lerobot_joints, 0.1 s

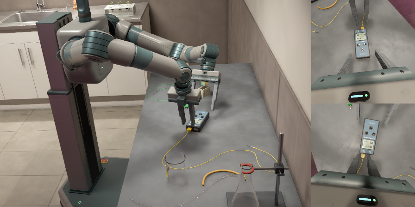R joints -56 133 36 102 -61 51 -46, 603 -323 58, 4 20 -98, 99 -17 0, 30. L joints 66 2 -56 75 -103 85 -38, 641 -176 55, -9 -56 -82, -99 16 0, 92. Torso joints 666. Base. Camera 863 -1674 868, -25 85 -46, 97 24 -9
{"right_j1.pos": -55.7, "right_j2.pos": 133.4, "right_j3.pos": 36.1, "right_j4.pos": 102.2, "right_j5.pos": -61.0, "right_j6.pos": 51.3, "right_j7.pos": -46.4, "right_grip.pos": 23, "left_j1.pos": 66.0, "left_j2.pos": 2.0, "left_j3.pos": -56.1, "left_j4.pos": 74.6, "left_j5.pos": -102.6, "left_j6.pos": 84.7, "left_j7.pos": -37.7, "left_grip.pos": 72, "t1.pos": 666.0, "forward.pos": 0.0, "left.pos": 0.0, "turn_left.pos": 0.0}

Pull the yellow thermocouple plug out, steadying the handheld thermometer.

{"right_j1.pos": -56.0, "right_j2.pos": 133.0, "right_j3.pos": 35.8, "right_j4.pos": 102.1, "right_j5.pos": -61.2, "right_j6.pos": 51.2, "right_j7.pos": -46.9, "right_grip.pos": 23, "left_j1.pos": 65.8, "left_j2.pos": 0.8, "left_j3.pos": -56.6, "left_j4.pos": 72.7, "left_j5.pos": -102.9, "left_j6.pos": 84.0, "left_j7.pos": -38.9, "left_grip.pos": 72, "t1.pos": 666.0, "forward.pos": 0.0, "left.pos": 0.0, "turn_left.pos": 0.0}
